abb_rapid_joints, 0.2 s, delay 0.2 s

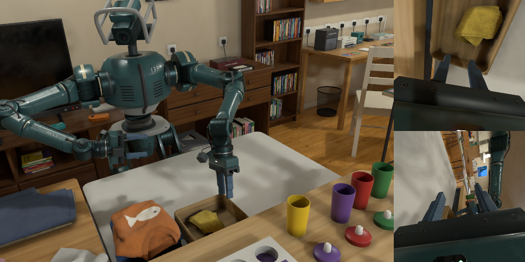R joints 89 65 -115 120 9 31 150, 374 -71 957, 6 99 -14, 0 14 99, 60. L joints 92 18 -103 58 -89 65 -42, 651 116 870, 28 -8 -96, -96 -11 -27, 36. Torso joints 338. Base. Camera 1430 -260 1496, -85 32 -42, 37 93 -6
T_ROB_R: MoveAbsJ [89.2,64.6,-115.0,119.8,8.7,30.9,149.7], vmax, fine, tool0;
T_ROB_R: g_MoveTo 59.7;
T_ROB_L: MoveAbsJ [91.8,17.8,-103.3,58.2,-89.4,64.6,-42.5], vmax, fine, tool0;
T_ROB_L: g_MoveTo 36.0;
Set_torso [338.2];
Set_base [0.0,0.0,0.0];

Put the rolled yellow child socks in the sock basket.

T_ROB_L: MoveAbsJ [90.6,25.6,-99.3,63.7,-84.9,62.0,-43.9], vmax, fine, tool0;
T_ROB_L: g_MoveTo 40.0;
Set_base [-0.1,0.2,0.0];
